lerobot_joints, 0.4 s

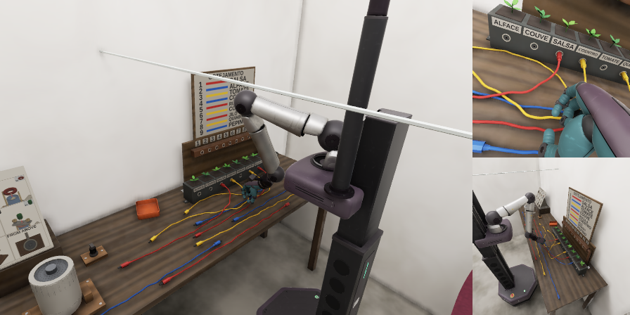R joints -21 78 -15 122 -4 -60 47, 424 49 46, 8 28 -96, 97 -26 1, 10, tips 17 29 106, 17 65 107, 6 43 74, -10 40 66, -22 39 60. Torso joints 830. Base. Camera -372 907 834, 65 -63 -43, -69 -72 3
{"j1.pos": -21.2, "j2.pos": 78.1, "j3.pos": -15.4, "j4.pos": 122.3, "j5.pos": -4.4, "j6.pos": -59.8, "j7.pos": 47.4, "grip.pos": 11, "thumb_x.pos": 17.2, "thumb_y.pos": 29.0, "thumb_z.pos": 106.5, "index_x.pos": 17.5, "index_y.pos": 65.4, "index_z.pos": 107.4, "middle_x.pos": 6.0, "middle_y.pos": 43.1, "middle_z.pos": 74.1, "ring_x.pos": -9.8, "ring_y.pos": 40.5, "ring_z.pos": 65.7, "little_x.pos": -21.5, "little_y.pos": 39.0, "little_z.pos": 59.7, "t1.pos": 829.6, "forward.pos": 0.0, "left.pos": 0.0, "turn_left.pos": 0.0}

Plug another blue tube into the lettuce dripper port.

{"j1.pos": -28.2, "j2.pos": 79.7, "j3.pos": -13.4, "j4.pos": 123.3, "j5.pos": -6.7, "j6.pos": -63.9, "j7.pos": 43.0, "grip.pos": 11, "thumb_x.pos": 17.1, "thumb_y.pos": 29.1, "thumb_z.pos": 106.5, "index_x.pos": 17.0, "index_y.pos": 65.7, "index_z.pos": 107.2, "middle_x.pos": 5.8, "middle_y.pos": 43.5, "middle_z.pos": 73.8, "ring_x.pos": -9.8, "ring_y.pos": 40.5, "ring_z.pos": 65.8, "little_x.pos": -21.3, "little_y.pos": 39.0, "little_z.pos": 59.7, "t1.pos": 829.2, "forward.pos": 0.1, "left.pos": 0.0, "turn_left.pos": 0.0}
